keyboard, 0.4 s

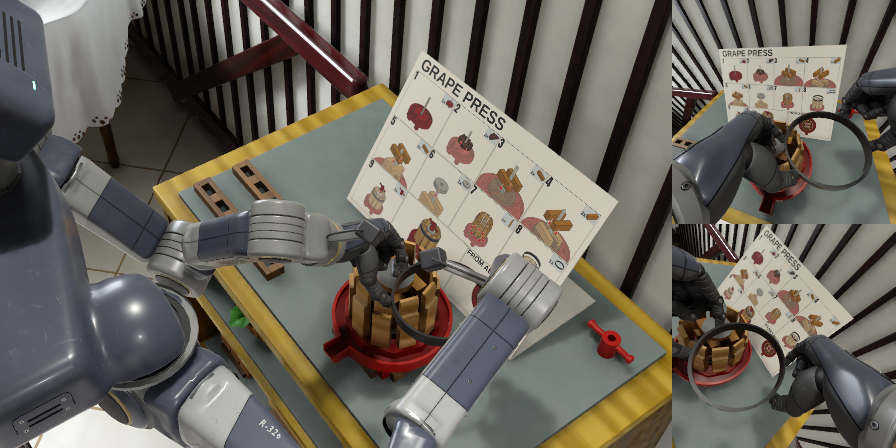R 203 925 662, -11 99 5, 40 0 92, 29, tips 14 16 124, 15 78 125, 6 43 74, -10 41 66, -21 39 60. L 81 926 716, 45 87 -19, -39 0 -92, 30, tips 13 -16 124, 15 -77 126, 6 -44 74, -10 -40 66, -21 -39 60. Base. Camera 1143, 0 75 66, 100 0 0

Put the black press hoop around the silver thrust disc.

R> a37 w58 e1 x3 thumb 1 1 0 L> a35 w61 e2 x2
